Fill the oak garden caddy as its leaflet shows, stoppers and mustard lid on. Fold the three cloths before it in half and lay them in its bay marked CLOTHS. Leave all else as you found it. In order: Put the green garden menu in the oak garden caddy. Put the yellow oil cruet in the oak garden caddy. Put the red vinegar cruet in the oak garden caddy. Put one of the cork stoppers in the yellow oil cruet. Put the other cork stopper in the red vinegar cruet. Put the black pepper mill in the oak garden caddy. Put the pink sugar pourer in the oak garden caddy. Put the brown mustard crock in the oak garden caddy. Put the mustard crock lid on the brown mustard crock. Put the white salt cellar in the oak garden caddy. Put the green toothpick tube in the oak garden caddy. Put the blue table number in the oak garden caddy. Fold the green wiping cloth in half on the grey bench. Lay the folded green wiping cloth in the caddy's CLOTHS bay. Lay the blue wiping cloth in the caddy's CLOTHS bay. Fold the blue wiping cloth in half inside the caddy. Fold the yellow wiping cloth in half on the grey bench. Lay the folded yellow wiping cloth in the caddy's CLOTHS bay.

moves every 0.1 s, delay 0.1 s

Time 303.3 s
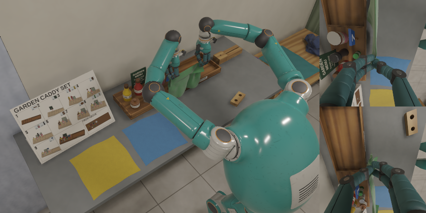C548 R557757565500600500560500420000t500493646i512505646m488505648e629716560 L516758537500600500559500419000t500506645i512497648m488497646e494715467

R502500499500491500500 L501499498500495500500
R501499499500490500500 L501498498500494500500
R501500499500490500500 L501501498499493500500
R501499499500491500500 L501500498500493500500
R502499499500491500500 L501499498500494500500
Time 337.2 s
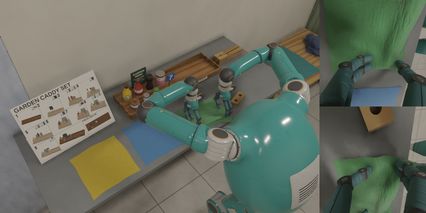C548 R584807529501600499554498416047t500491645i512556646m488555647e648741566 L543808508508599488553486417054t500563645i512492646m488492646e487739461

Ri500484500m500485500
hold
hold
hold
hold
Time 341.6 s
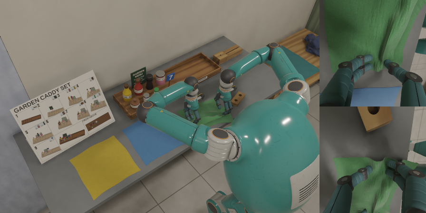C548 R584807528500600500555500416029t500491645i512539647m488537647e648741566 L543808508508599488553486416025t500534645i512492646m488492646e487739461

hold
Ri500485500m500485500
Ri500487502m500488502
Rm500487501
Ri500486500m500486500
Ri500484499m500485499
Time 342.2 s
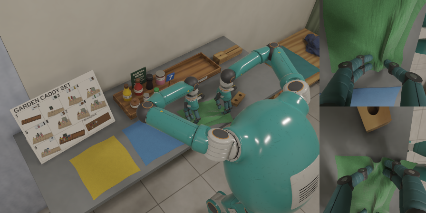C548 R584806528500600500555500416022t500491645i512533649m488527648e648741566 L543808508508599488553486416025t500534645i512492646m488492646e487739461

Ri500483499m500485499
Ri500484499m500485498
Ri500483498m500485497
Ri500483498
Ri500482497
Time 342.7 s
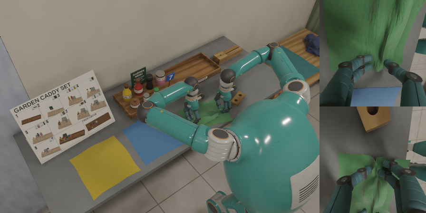C548 R584806527501600500555499416015t500489646i512526649m488516648e647741566 L543808508508599488553486416025t500534645i512492646m488492646e487740461

Ri500482497
Ri500482496
Lt500493500
Ri500487497 Lt500483501
Lt500483501
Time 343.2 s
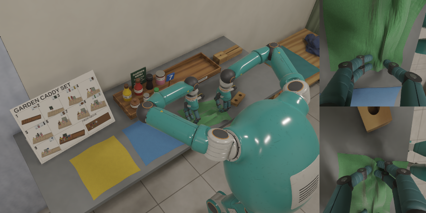C548 R584806528500600500555500416005t500489646i512514647m488509646e647741566 L543808508508599488553486416019t500528646i512492646m488493646e487740461

Lt500483500
Lt500486498
hold
Lt500492498
hold
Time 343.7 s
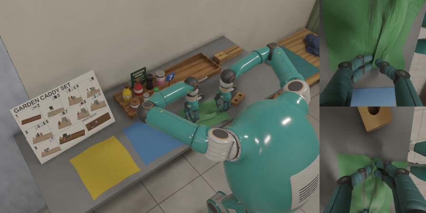C548 R584806528500600501555501416005t500489646i512513647m488509646e648741566 L543808507508599488553486416005t500513646i512491647m488492647e487740461

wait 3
Rt500506499i500498499m500496500 Lt500498499i500505500m500505500
hold
Rt500501499 Li500505500m500506500
R499504502t500507497i500492498m500495498 Li500506500m500501500
Rt500514493i500486495m500489495 Li500507499m500500499
Rt500521489i500482492m500484493 Lt500491496i500506497m500506497
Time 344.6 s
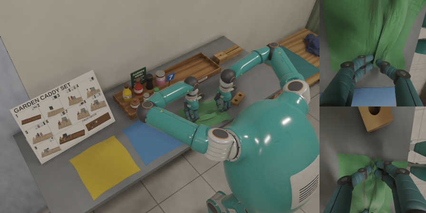C548 R584806528500600501555501416002t500491646i512513647m488509646e648741566 L543807508508599488553486416004t500515647i512494648m488494647e487739461

Lt500484493i500511494m500512495
Rt500519490i500484493 Lt500478489i500515491m500517492
Lt500477489i500516492m500517492
hold
hold
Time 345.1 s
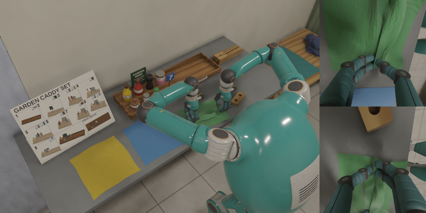C548 R584806528500600501555501416001t500492645i512511647m488509646e648741566 L543807508508599488553485416002t500514646i512495647m488495646e487739461

hold
R499502502
L499501501
R499501502
R499500502 L500500501
R499499502
R499499501 L499499500
R500498501 L499497500
R500496501 L499496501
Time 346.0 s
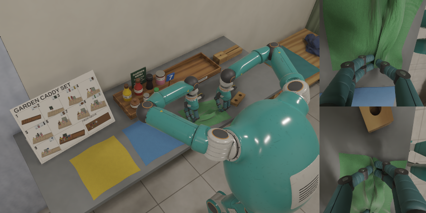C548 R584806528500600501555501416001t500492645i512511646m488509647e648741566 L543807507508599488553485417001t500514646i512495646m488497646e487739461

R500494500 L500495501
R500493500 L500493500
R500491500 L500490499
R500490500 L500490499
R500493500 L500494500
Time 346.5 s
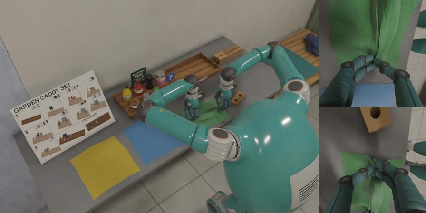C548 R584802529499600501555501416001t500492645i512511646m488509647e648738566 L543803508508599488553486417000t500513646i512494647m488497646e487737461

hold
hold
hold
R500498500 L500498500
R500495500 L500495500
R499491501 L500491500501500501500
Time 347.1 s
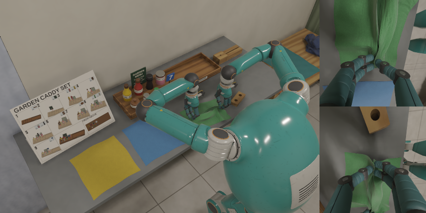C548 R584800529499600501555501416001t500492645i512511646m488509647e648738566 L543801508508599488553486417000t500513646i512494647m488497646e487736461

R499487502e501489500 L500487500502500501500
R498482503 L500483500503500502500
R497479504499501500500 L500480500503500502500
R497478505 L499479501503500502500
R496478507 L498479502503500502500
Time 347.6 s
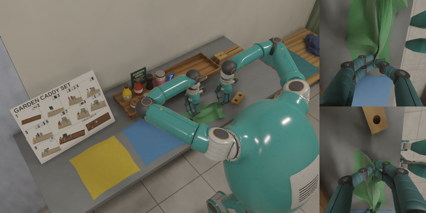C548 R583791530499600500554501416001t500492645i512511646m488509647e648732566 L543792508505600493554491416000t500513646i512494647m488497646e486730460

R494479508500499499500 L497479504502499502500
R494480509500497499500 L497480505502498501500e501484498
R493482511500497500500 L495480507502497501500e501485498
R492482512500497500500 L494480507502497502500
R492483513500497500500 L494482508501497501500
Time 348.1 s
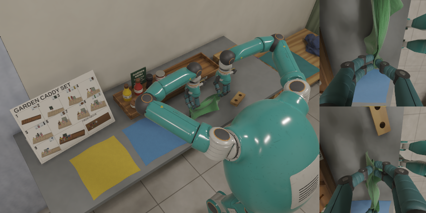C548 R580780535500600500557500418001t500492645i512511646m488509647e647727565 L541781511502600497556496418000t500513646i512494647m488497646e487723459

R491484513500497500500 L494482509501497501500
R492486512500498500500 L494485508501497501500
R493488510501498500500 L495488506501497501500
R496492507 L497491505501498501500
R498496504500499500500 L498495503
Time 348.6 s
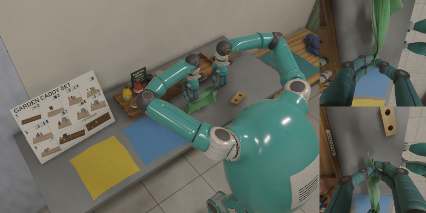C548 R576772541500600500561500420001t500492645i512511646m488509647e645724565 L538773515501600499561499421000t500513646i512494647m488497646e488720459

R499498502 L499498501
hold
hold
hold
hold
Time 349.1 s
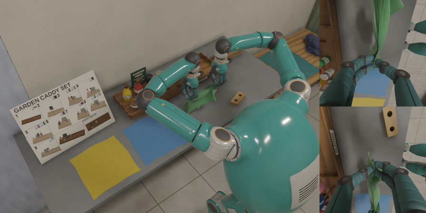C548 R575771542500600500561500421001t500492645i512511646m488509647e645724565 L537772515500600500561500421000t500513646i512494647m488497646e488719459

hold
hold
hold
hold
hold
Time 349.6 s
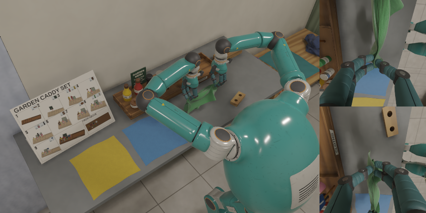C548 R575771541500600500561500421001t500492645i512511646m488509647e645724565 L537772515500600500561500421000t500513646i512494647m488497646e488719459

hold
hold
B502497500
B505492500
B510486501
B514480501
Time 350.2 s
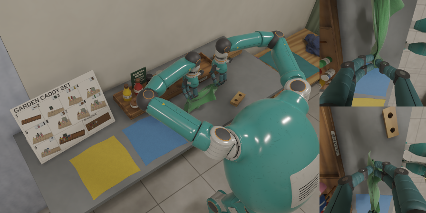C548 R576771544500600500561500421001t500492645i512511646m488509647e647724568 L538772518500600500561500421000t500513646i512494647m488497646e489719463

B518474501
B520470501
B522467501
B523465501
B524465501
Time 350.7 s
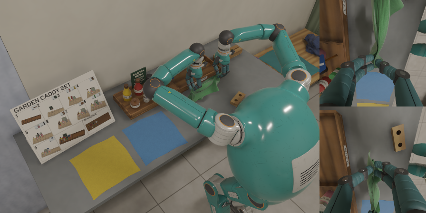C548 R583771563500600500561500421001t500492645i512511646m488509647e653724587 L545772537500600500561500421000t500513646i512494647m488497646e496719481

B524465501
B523466501
B521469501
B519473501
B516478501
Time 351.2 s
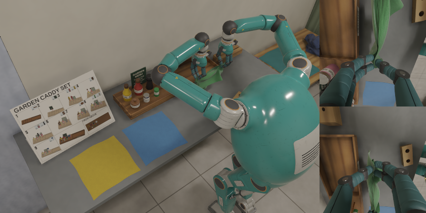C548 R590772583500600500562500421001t500492645i512511646m488509647e660724607 L553772556500600499562500421000t500513646i512494647m488497646e504719500

B512483501
B507489500
B503495500
hold
hold
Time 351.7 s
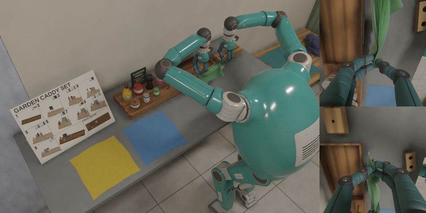C548 R592771589500600500562500421001t500492645i512511646m488509647e662724613 L555772562500600499562500421000t500513646i512494647m488497646e506719506

hold
hold
hold
hold
hold
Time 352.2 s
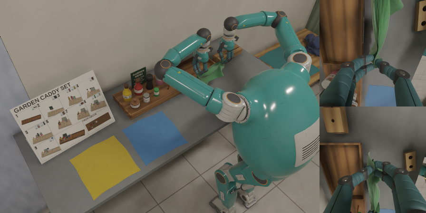C548 R592772589500600500562500421001t500492645i512511646m488509647e662724613 L554772562500600500562500421000t500513646i512494647m488497646e506719506

hold
hold
hold
hold
hold
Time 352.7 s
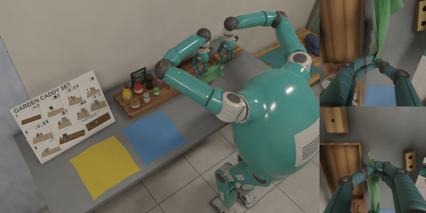C548 R592771589500600500562500421001t500492645i512511646m488509647e662724613 L554772562500600500562500421000t500513646i512494647m488497646e506719506

hold
R498500502 L498500502
R495499505501500501500 L495499505501500501500
R491499510502500502500 L491499509502500502500
R487498514503500502500 L487498513503501502500
R483498517504501503500 L483498517504501503500
R481498520505501503500 L480498520505500503500
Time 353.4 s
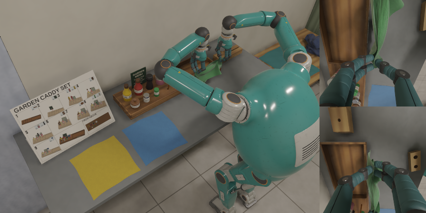C548 R587771593498600503562504421001t500492645i512511646m488509647e659724612 L550772567498600503561504421000t500513646i512494647m488497646e506719506

R480498521505501503500 L480498521505500503500
R480497521505500504500 L481498521505501503500
R481498522505500504500 L481499522505501504500
R482500522505500503500 L482500522505500504500
R483501523505500503500 L483500523505500503500
